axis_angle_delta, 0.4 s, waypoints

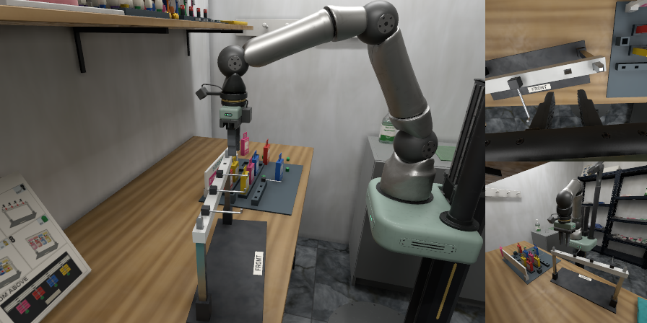R 534 231 282, -1 0 -100, 6 -100 0, 32. Base. Camera 306 994 573, 24 -89 -38, -96 -26 1

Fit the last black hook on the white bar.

position: -1.1 -12.8 -6.4; rotation: -0.09 0.13 -0.99 2.4; gripper: 3.6
base: 0.0 0.0 0.0
